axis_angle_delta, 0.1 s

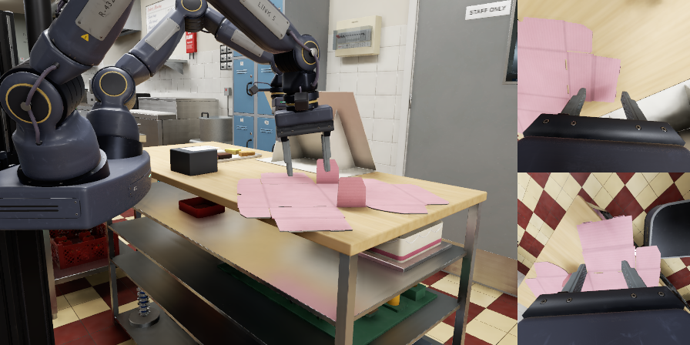R 545 -137 951, 14 5 -99, -99 7 -14, 65. L 533 291 963, -1 -7 -100, -1 100 -7, 65. Base. Camera 400 -917 1103, 5 98 -20, 100 -5 1

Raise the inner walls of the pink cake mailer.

right position: -0.4 -1.3 -1.0; rotation: 0.08 0.14 -0.99 27.4
left position: 0.0 0.0 0.0; gripper: 6.5
